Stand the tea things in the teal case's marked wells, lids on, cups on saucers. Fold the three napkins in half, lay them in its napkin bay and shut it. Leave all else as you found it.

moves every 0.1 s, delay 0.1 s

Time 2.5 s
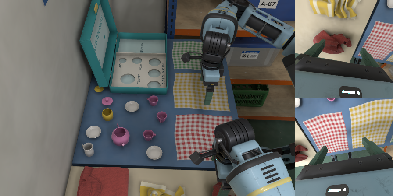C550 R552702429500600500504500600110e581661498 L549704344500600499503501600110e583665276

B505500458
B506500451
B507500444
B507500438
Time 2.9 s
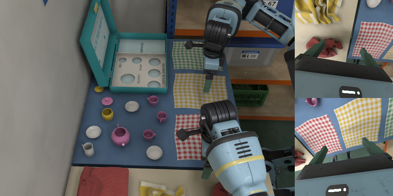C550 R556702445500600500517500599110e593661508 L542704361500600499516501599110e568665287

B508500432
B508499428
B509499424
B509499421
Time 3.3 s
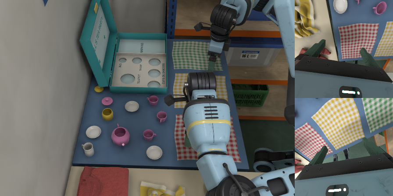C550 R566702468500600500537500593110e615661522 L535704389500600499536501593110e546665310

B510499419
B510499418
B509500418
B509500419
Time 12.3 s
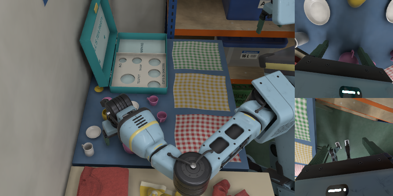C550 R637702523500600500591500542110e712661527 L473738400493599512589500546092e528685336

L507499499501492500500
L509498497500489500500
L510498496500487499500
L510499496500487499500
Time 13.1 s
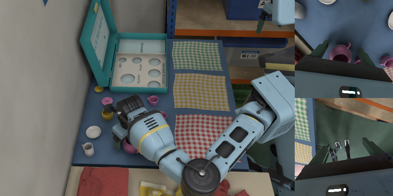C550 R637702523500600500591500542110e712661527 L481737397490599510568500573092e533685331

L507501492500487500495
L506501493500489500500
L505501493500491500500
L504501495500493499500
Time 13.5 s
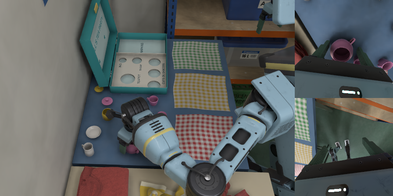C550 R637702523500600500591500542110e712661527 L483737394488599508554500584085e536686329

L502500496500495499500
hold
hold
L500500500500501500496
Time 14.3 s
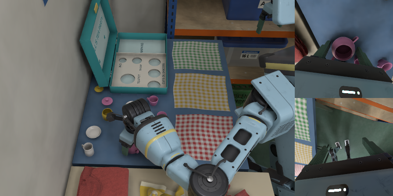C550 R637702523500600500591500542110e712661527 L484737393488599507549499587077e538686328

L500500500500500500496
hold
L500500500500500500496
hold
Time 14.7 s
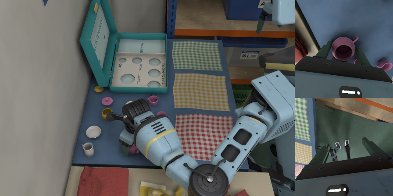C550 R637702523500600500591500542110e712661527 L484737393488599507549499587069e538686328

L500500500500500500496
hold
L500500500500500500496
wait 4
L500490501
L499478502e498500501
Re500500500 L499471505e494500505
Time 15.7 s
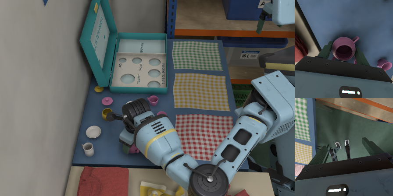C550 R637702523500600500591500542110e712661527 L484735393488599507549499587067e538686328

L498471508e491499507
L498477514499503500500
L497484522499506500500
L497489530500508500500
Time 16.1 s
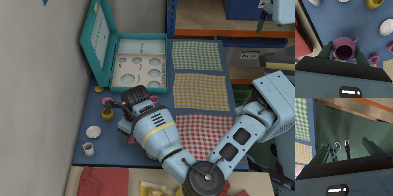C550 R637702523500600500591500542110e712660527 L484724396488599507550500586067e534685331

L497491537500508501500
L497493542500507501500
L497494545500507500500e474496533
L497496545500508500500e476497533
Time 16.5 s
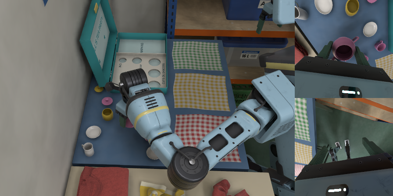C550 R637702523500600500591500542110e712661527 L482720412489599508560500580067e524682341

L497497544500508501500e479495534
L496498542500506501500e481494533
L496500540500505500500
L495500541500505500500
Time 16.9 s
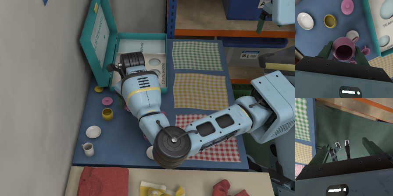C550 R637702523500600500591500542110e712661527 L481718431489599509568501573067e514680356

L495500542500505501500
L495500541500505501500
L495500541501505500500
L495500540501505500500
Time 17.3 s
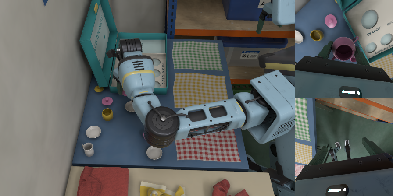C550 R637702523500600500591500542110e712661527 L479719449490599509574501568067e508678372

L496500539500505501500e494495536
L496500537500505501500e496493536
L497500534500504501500
L498505531500503501500
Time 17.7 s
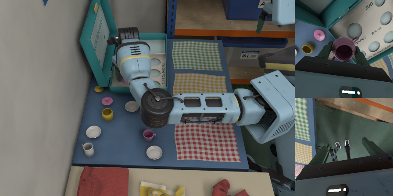C550 R637702523500600500591500542110e712661527 L477719466491599510579500562067e506676388

L499510528501503501500
L499518521
L499524512
L500523505500500500500
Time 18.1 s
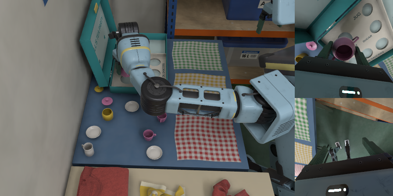C550 R637702523500600500591500542110e712661527 L477723478491599511581501558067e506677399

L500517501
L500509500
hold
hold
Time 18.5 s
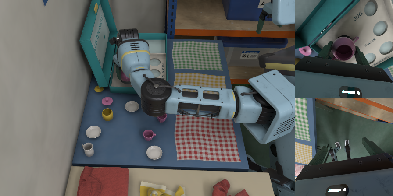C550 R637702523500600500591500542110e712661527 L477731480491599511581500558067e506680400

hold
L501501500
L501504501
L502505501
L502505501
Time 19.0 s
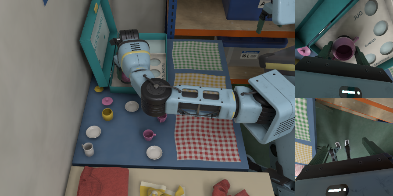C550 R637702523500600500591500542110e712661527 L477732480491599511581501559067e506680400

L501505501
L500506501
L500506500
L500506500
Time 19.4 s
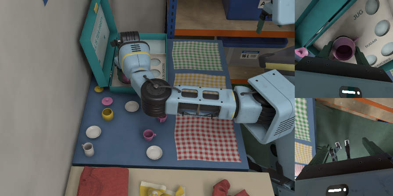C550 R637702523500600500591500542110e712661527 L478734480491599511581500559067e506681401

L500505500
L500505500
L500504500
L500500500
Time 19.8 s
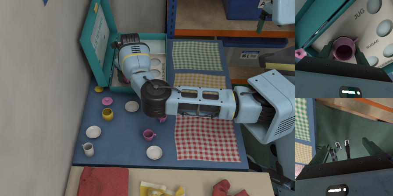C550 R637702523500600500591500542110e712661527 L478736480491599511581500559067e506682401

hold
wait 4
L500500500500500500513
hold
hold
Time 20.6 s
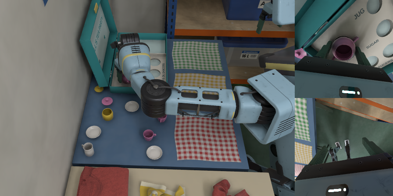C550 R637702523500600500591500542110e712661527 L478736480491599511581500558079e506682401

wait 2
L500496499
L501492499
L502487499
L502483498
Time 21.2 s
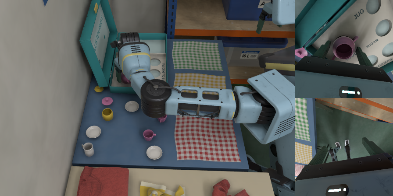C550 R637702523500600500591500542110e712661527 L478735480491599511581501559080e506681400

L501481498
L501481498
L501485498
L501490499
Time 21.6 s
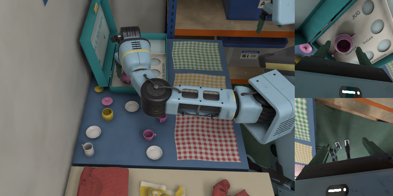C550 R637702523500600500591500542110e712661527 L478727479491599511581501558080e506679399

L501494499
L500498500
hold
hold
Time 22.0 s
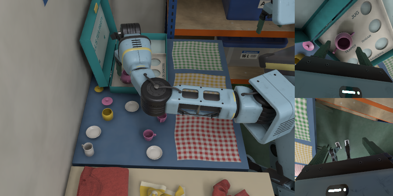C550 R637702523500600500591500542110e712661527 L479724479491599511581501559080e506678399

L498497492500499500496
L496493483501499500500
L492491475502498501496
L488492470502498501500
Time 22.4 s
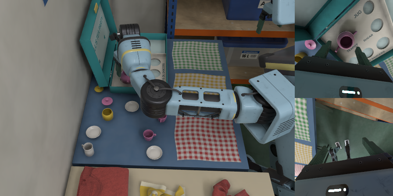C550 R637702523500600500591500542110e712661527 L478722475491599512581500559076e506678396

L482495468501498500496
L477498468
L472501469500500500496
L471501470
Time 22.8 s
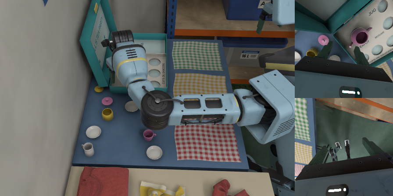C550 R637702523500600500591500542110e712661527 L470720462490599513579500561068e506678385

L475501474500500500496
L482503479
L489512485500500501496
L494521490
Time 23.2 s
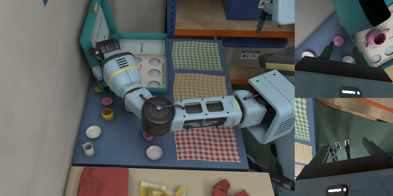C550 R637702523500600500591500542110e712661527 L460721451490599514579499561060e507679379

L497523493500500500496
L499519496
L500511498500500500496
hold
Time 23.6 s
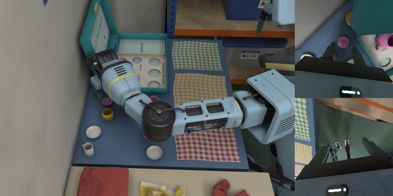C550 R637702523500600500591500542110e712661527 L458730447490599514579499561052e507681376

L500500500500500500496
hold
L500500501500500500496
hold
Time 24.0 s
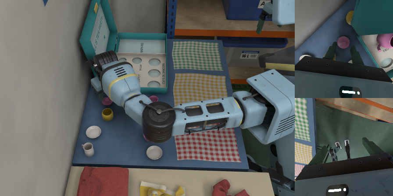C550 R637702523500600500591500542110e712661527 L458731447490599514579500561044e507681376

L500500500500500500496
hold
L500500500500500500497
L499502500
